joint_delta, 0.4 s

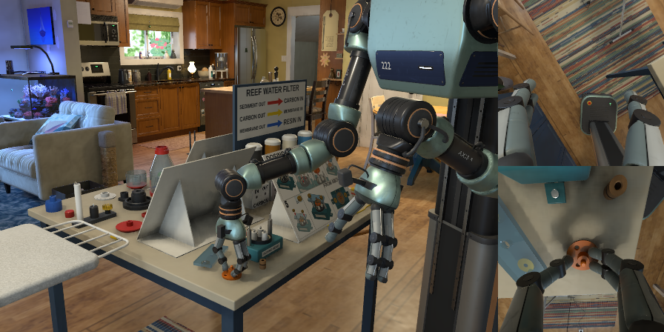R joints 11 -2 64 -2 -76 -123, 456 -210 823, 0 0 -100, -55 83 0, 22, tips 0 -20 145, 12 19 147, -12 20 146. L joints -17 -1 137 -1 -100 89, 369 243 1062, 34 0 -94, 0 -100 0, 126, tips 0 75 145, 12 -74 147, -12 -74 147. Torso joints 916. Base. Camera 749 845 1386, -30 -92 -25, -95 31 1

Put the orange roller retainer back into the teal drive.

R500500501500500500487t500508500i500492500m500494500 B500500500
